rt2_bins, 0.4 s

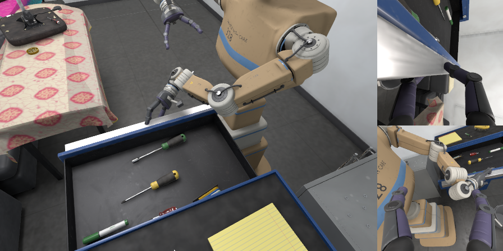R 295 -103 281, -8 89 -44, 95 -6 -29, 126, tips 0 -74 146, 0 74 147. L 525 102 70, 77 53 -36, 35 12 93, 12, tips 0 15 146, 0 -14 145. Camera 589 681 727, -24 -59 -77, -93 38 0

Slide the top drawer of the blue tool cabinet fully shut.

0 128 127 128 128 128 128 0 128 128 128 128 128 128 128 134 128 128 128 128 255 128 124 125 128 132 125
